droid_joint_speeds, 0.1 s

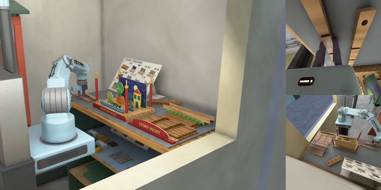R joints -62 74 -35 43 12 83 106, 506 550 24, 0 0 -100, 100 -3 0, 19. Torso joints 586. Camera -467 -1150 603, 64 71 -28, 75 -67 1

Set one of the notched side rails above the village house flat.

[-0.08, -0.35, -0.03, 0.28, -0.11, 0.12, -0.10, 1.00, 0.002]
